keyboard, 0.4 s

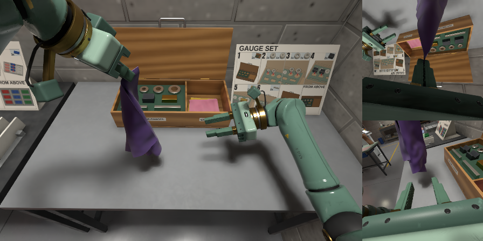R 85 408 317, -95 31 0, 1 2 100, 40. L -112 210 300, 30 83 47, -84 -1 54, 2. Base. Head 0 50. Camera 602, 0 77 64, 100 0 0

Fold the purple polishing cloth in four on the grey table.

L> a1 r1 s3 e14 x2
